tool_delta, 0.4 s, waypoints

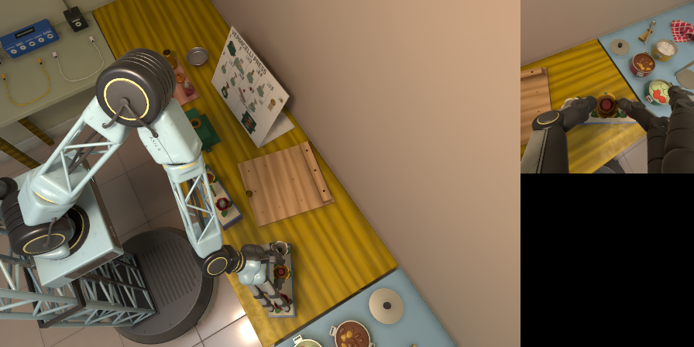R 11 1127 149, 64 77 -4, -5 -1 -100, 36, tips 0 -30 175, 30 107 170, 0 29 177, -30 107 170. Base. Camera 1401, -4 92 39, 100 4 0

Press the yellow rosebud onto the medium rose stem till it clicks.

R516501481500500500504t500498501i500517487m500502501r500517487 B500500500
